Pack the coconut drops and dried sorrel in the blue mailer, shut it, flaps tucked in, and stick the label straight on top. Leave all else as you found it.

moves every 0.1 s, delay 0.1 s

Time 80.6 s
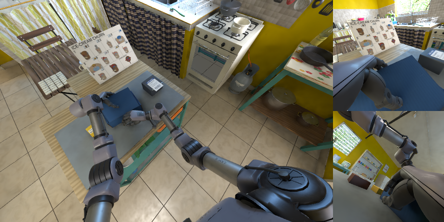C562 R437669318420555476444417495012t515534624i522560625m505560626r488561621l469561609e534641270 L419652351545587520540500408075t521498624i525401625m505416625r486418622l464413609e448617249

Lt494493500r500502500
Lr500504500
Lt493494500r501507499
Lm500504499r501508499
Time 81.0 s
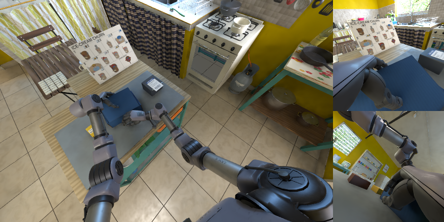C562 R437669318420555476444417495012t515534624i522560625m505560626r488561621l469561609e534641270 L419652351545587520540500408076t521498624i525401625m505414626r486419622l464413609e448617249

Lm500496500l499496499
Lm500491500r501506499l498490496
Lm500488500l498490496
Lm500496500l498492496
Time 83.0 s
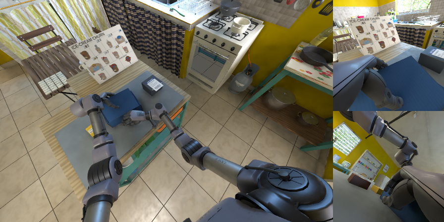C562 R437669318420555476444417495012t515534624i522560625m505560626r488561621l469561609e534641270 L418654351545587518540498409081t522499624i525399625m505407625r486415622l460396602e447615250

L505504497508500506500t497504500
L505504497509500506500t496503500i500499500
L504504497509500506500t495502500i500502500r500504499l500499500
L504505496509500507500t494501500i500503500r500506499
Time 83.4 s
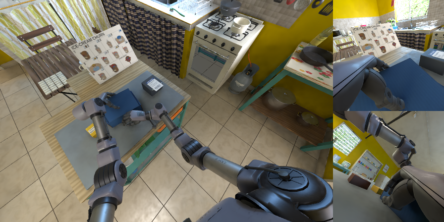C562 R437669318420555476444417495012t515534624i522560625m505560626r488561621l469561609e534641270 L419653351539588528540511409088t523503624i526396625m505404625r485411622l460397602e450621247

L505506496509500507500i500503500
L505506496510500507500t493500500i500502500r501508499l500501501
L505506496510500507500i500502500
Rl500501501 L505507496510500507500t492498500i500502500r501509499l500502501
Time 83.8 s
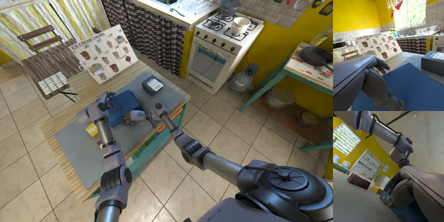C562 R437669318420555476444417495012t515534624i522560625m505560626r488561621l469561609e534641270 L419652351531587539538526411087t522504624i525401625m505404625r486412622l460396602e454626243

L503504497510500507500i500502500r500502500
L501501498509500507500r500498501l500502501
L500504500509500506500r500496501
L500507501508500506500l500499500
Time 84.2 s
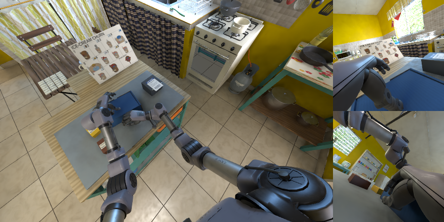C562 R438669318420555476444417495012t515534624i522560625m505560626r488561621l469562610e534641270 L420652351524584549536540416085t519503624i525403625m505404625r486417622l461401605e458631239

L500510501507500505500l500500501
L501512501506500505500
L502512501505500504500l500502501
Lt491499500l500501501
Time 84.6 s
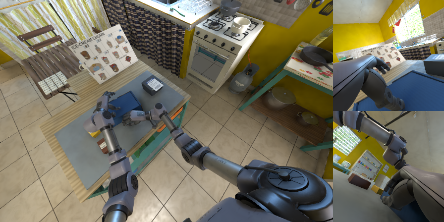C562 R437669318420555476444417495012t515534624i522560625m505560626r488561621l469562610e534641270 L419652351519581556534548419084t523502624i525403625m505404625r486415622l461402605e460633237

hold
L503512500502500501500t491501500l500501500
Lt491503500
Lt492505500l500501501
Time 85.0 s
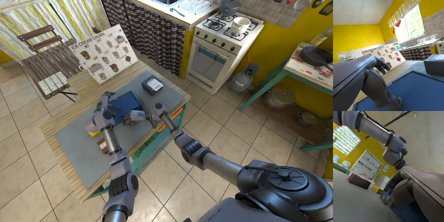C562 R437669318420555476444417495012t515534624i522560625m505560626r488561621l469562610e534641270 L419652352519580557534549420079t520498624i525403625m505404625r486415622l462404606e460633237

Lt492507499l500502501
Lt493509499
Lt493511498l500499500
Lt494512498
Lt494513498l500499500
hold
R502500498t500498500i500502500m500502500r500502500l500501500 L503510498t493503500i500502500m500501500r500502500
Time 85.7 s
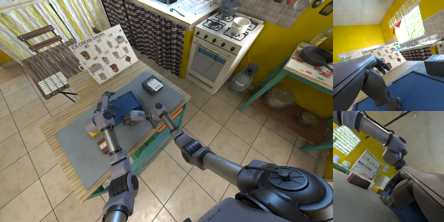C562 R437669318420555476444417495012t515534624i522560625m505560626r488561621l469562610e534641270 L419652352518580557534550420079t519497624i525403625m505404625r486415622l461404606e460633236

R506497492t500495500i500505500m500506500r500505500l499504500 L504501498t495497501i499506500m500505500r500505500l501502501
R512494488500501500500t500492500i501508500m500509500r499508500l499506500 L504491498501501501500t496493500i499509500m500508500r501508500l501505502
R519491497501505501500t500490500i501510500m500510500r499510500l498510500 L503479493502505502500t498491500i499510500m500510500r501510500l502507503
R524488513503510502500 L503472487503509504500t500490500i499510500m500511500r501511500l502509502
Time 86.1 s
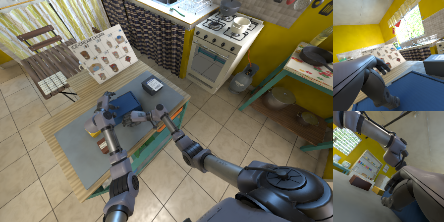C562 R440667315420555477444417496021t515529624i522565625m505566625r488566621l468566610e536644266 L419651351519580557533549420070t515494625i525409625m505408625r486420622l462407607e460633237

R528488528504514503500 L505479479504513505500t500490500i499510500m500511500r501511500l502510501
R531490535504516503500 L508486471505516505500t500490500i499510500m500511500r501511500l502509500
R529491538504517503500 L509490466505518506500t500491500i499511500m500511500r501506500l501506499
R527491540503517503500 L508490466504519506500t500491500i499511500m500511500r500504500l501506499
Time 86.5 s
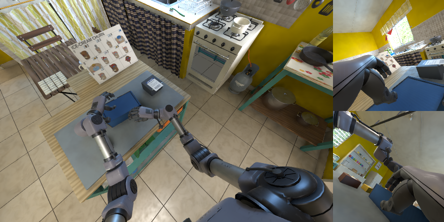C562 R451662326416553495446416501035t515522624i523572625m505572626r487573622l466573610e547648263 L422642343523579557515555418044t515481624i523422625m505422626r488434622l465420610e458637231

R524492542503516503500 L507490469504518506500t500490500i499511500m500511500l502508500
R522493544503515502500 L506490473504517505500t500497500i500505500m500506500l502510500
R521494545502514502500 L505493479503513504500t500496500i499505500m500506500l502510500
R519495546502513502500 L503495486502509503500t500498499i500502499m500501499l502508500
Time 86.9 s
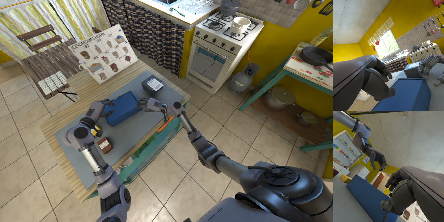C562 R462659344415550517451413510035t515522624i523572625m505572626r487573622l466573610e556648267 L425638329530577556489561421021t515471625i522435625m505435626r488438622l467430610e450641222

R518496544501512501500 L502498493500505501500t501489497i499506498m500503498
R516495540501510500500 Lt500498500i500502500m500501500
R512496530501507500500 Lt500497499i500501500m500501500
R509497520500505500500 Lt501491497i500504499m500503499
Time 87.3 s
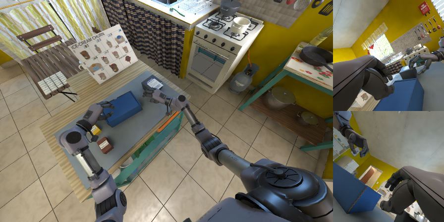C562 R470656363418548532455412516035t515522624i523572625m505572626r487573622l466573610e560645276 L426636326533578554481561423011t515464623i522439624m505438624r488438622l469438610e447642220

R504499509 Lt500502500i500499500m500499500
R501501502500501500500 Lt500498500i500501500m500501500
Lt500494499i500503499m500502500
Lt501491497
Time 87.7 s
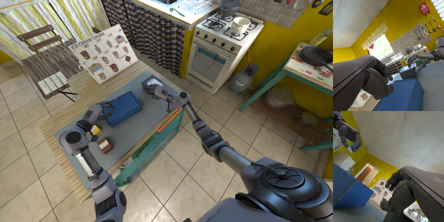C562 R473656369420548535456412518035t515522624i523572625m505572626r487573622l466573610e561643279 L426636326533578554481561423009t515463623i522440624m505439625r488438622l469438610e447642220

Lt500506502i500497501m500499501 B500501499
Lt499511503 B502508491
B506519477
Lm500499500 B511533460
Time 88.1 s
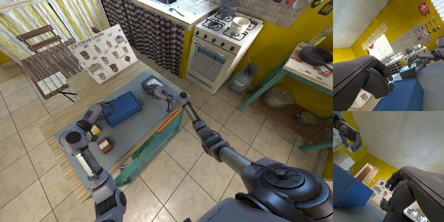C562 R473656369420548536455412518035t515522624i523572625m505572626r487573622l466573610e560643279 L426636326533578554481561423009t516464623i522440625m505440625r488438622l469438610e447642220

B515545446
B518552437
B521556431
B521555431
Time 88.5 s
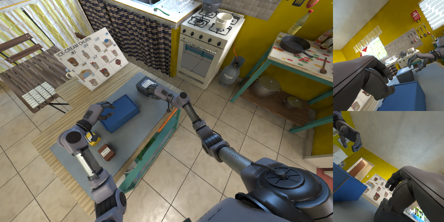C562 R473656368420548535455412518035t515522624i523572625m505572626r487573622l466573610e561643279 L426636326533578554481561423014t515468624i522438625m505439625r488438622l469438610e447642220

B519552435
B516546444
B512535457
B508523471
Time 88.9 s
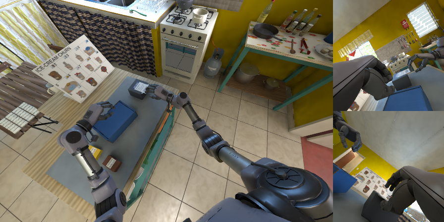C562 R472656368420548535456412518035t515522624i523572625m505572626r487573622l466573610e561643279 L426636326533578554481561423014t515468624i522438625m505439625r488438622l469438610e447642220

B503509488
R503500501
hold
hold
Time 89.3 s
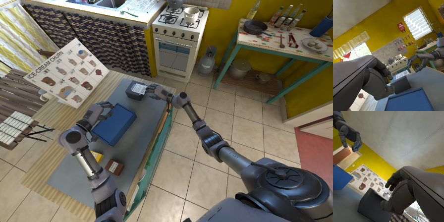C562 R473656369420548536456412518035t515522624i523572625m505572626r487573622l466573610e561643279 L426636326533578554481561423014t515468624i522438625m505439625r488438622l469438610e447642220

hold
hold
hold
R502501507499499500500t500502500i500499500m500498500r500499500
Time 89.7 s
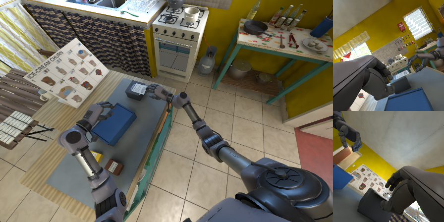C562 R473656369420548535456412518035t515522624i523572625m505572626r487573622l466573610e561643279 L426636326533578554481561423014t515468624i522438625m505439625r488438622l469438610e447642220

R503503514499497499500t500506500i500496500m500494500r500495500l501496500
R500504518499497499500
R495504518498497499500i500496500m500494500r500495500
R487504514t500504500i500496500m500494500r500495500l501495500
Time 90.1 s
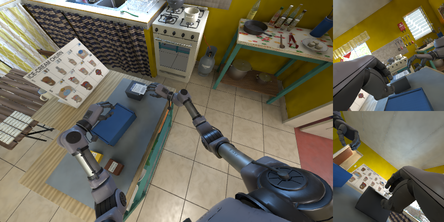C562 R473657373419549533454413518027t515526624i522569625m505567626r487569622l467570610e560640285 L426636326533578554481561423014t515468624i522438625m505439625r488438622l469438610e447642220

R481503510i500496500m500494500r500495500l501494499
R481503507t500504500i500496500m500494500r500495500l501494499
R485502505t500504500i500496500m500494500r500495500l501494500
R493501503t500504500i500496500m500494500r500495500
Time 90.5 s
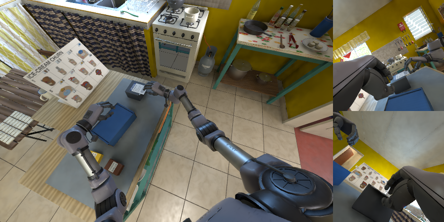C562 R467658378419550530454413518017t515530624i522565625m505560626r488563622l468564609e552633292 L426636326533578554481561423014t515468624i522438625m505439625r488438622l469438610e447642220

R498500501t500504500i500495500m500494499r500495500l501496500
Rt500504500i500495500m500494499r500495500l501494500
Rt500504500i500495500m500499500r500495500
Rt500504500i500495500r500495500l501495500
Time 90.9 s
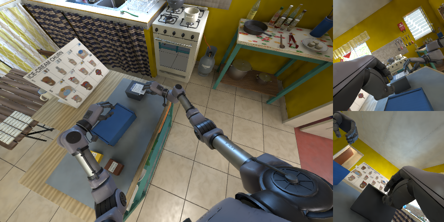C562 R465658379419550531454413518006t515535624i521559625m505554626r488557622l470558609e550632294 L426636326533578554481561423014t515468624i522438625m505439625r488438622l469438610e447642220

R500499499t500505500i500495500r500496500l501496500
R500492499t500506500i500495500
R501484499t500502499i500499499m500498499r500497500l501497500
R502478500t501506497i500497498m500497498r500497499l501497500
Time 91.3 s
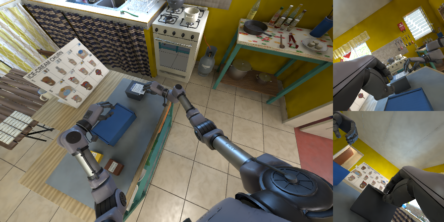C562 R465657379419550530454413518001t515538625i521554626m505555626r489552622l471553610e551633293 L426636326533578554481561423014t515468624i522438625m505439625r488438622l469438610e447642220

R503476499t502511495i500495497m500496498
R503473499t501513495i499494497m500496498r500498499
R501470499t501512496
R498468497500499500500
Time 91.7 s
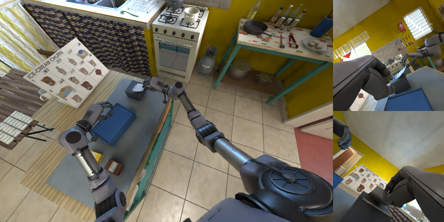C562 R466647378419550530453413518000t515541623i521553624m505553625r489549621l471550610e553635290 L426636326533578554481561423014t515468624i522438625m505439625r488438622l469438610e447642220

R492468493501498500500
R480477482501495500500t501510496m500496498
R468489472500492499500
R462496467500491499500
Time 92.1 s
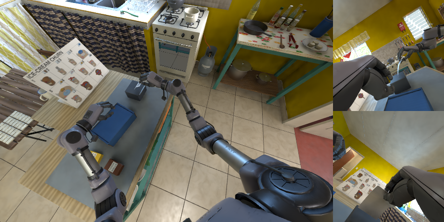C562 R462635374418550528452414516000t515542623i521553624m505553625r489548621l471550610e550636287 L426636326533578554481561423014t515468624i522438625m505439625r488438622l469438610e447642220

R462496467501490499500
R465497469501490498500
R468497472500491498500
R475498478500494499500
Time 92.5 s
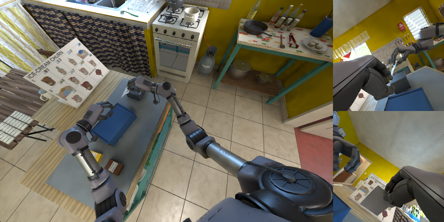C562 R446633360416552516449415508000t515542623i521553624m505553625r489548621l471550610e538636283 L426636326533578554481561423014t515468624i522438625m505439625r488438622l469438610e447642220

R483499485500496499500
R492499492
R498499498500499500500
R500500500
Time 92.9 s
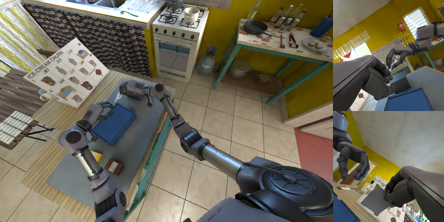C562 R438632353416553511447415505000t515542623i521553624m505553625r489548621l471550610e532635280 L426636326533578554481561423014t515468624i522438625m505439625r488438622l469438610e447642220

hold
hold
B499504497
B496513492
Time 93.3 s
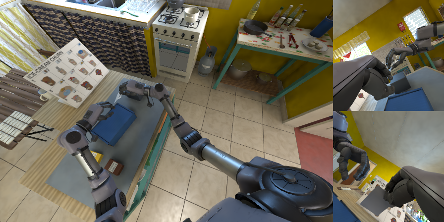C562 R438632353416553510447415505000t515542623i521553624m505553625r489548621l471550610e532635280 L426636326533578554481561423014t515468624i522438625m505439625r488438622l469438610e447642220

B494523486
B492532481
B490540476
B488548471
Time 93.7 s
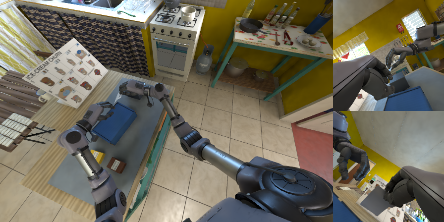C562 R438632353416553510447415505000t515542623i521553624m505553625r489548621l471550610e532635281 L426636326533578554481561423014t515468624i522438625m505439625r488438622l469438610e447642220

Rm500495498 B486554467
B485560464
B485565461
B484567459
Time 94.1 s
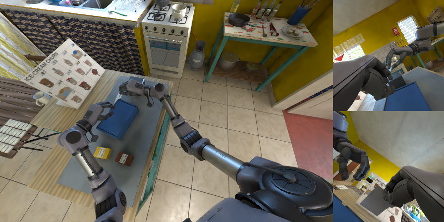C562 R438632353416553510447415505000t515542623i521553624m505553625r489548621l471550610e532635281 L426636326533578554481561423014t515468624i522438625m505439625r488438622l469438610e447642220

B484567459
B484566460
B485566460
B485564461
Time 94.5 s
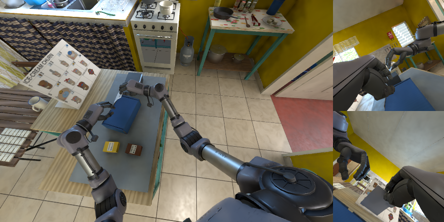C562 R438632353416553510447415505000t515542623i521553624m505552625r489548621l471550610e532635281 L426636326533578554481561423014t515468624i522438625m505439625r488438622l469438610e447642220

B486560464
B487554467
B488547471
B490539476
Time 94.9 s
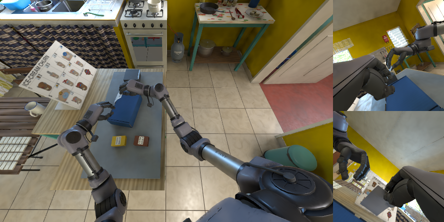C562 R438632353416553510447415505000t515542623i521553624m505552625r489548621l471550610e533635281 L426636326533578554481561423014t515468624i522438625m505439625r488438622l469438610e447642220

B492530481
B494522486
B497513492
hold
